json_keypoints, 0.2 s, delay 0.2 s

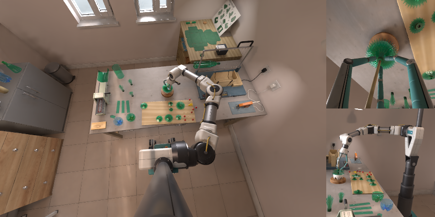R 708 -102 137, 24 14 -96, -53 85 -1, 31, tips 0 -22 200, 18 11 200, -19 11 200. Base. Camera 45 -10 1154, 37 -2 -93, -7 -100 0
{"arm": {"points": [679.6, -118.5, 252.6, 721.5, -123.8, 137.5, 694.9, -80.9, 137.0], "thumb": [0.0, -22.1, 200.0], "index": [18.3, 10.8, 199.5], "middle": [-18.9, 10.6, 199.7]}, "base": [0.0, 0.0, 0.000]}

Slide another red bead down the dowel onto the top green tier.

{"arm": {"points": [620.6, -138.4, 272.2, 660.8, -145.0, 156.5, 634.0, -101.8, 155.9], "index": [18.5, 11.2, 200.0], "middle": [-19.0, 10.8, 199.7]}, "base": [0.0, 0.1, 0.000]}
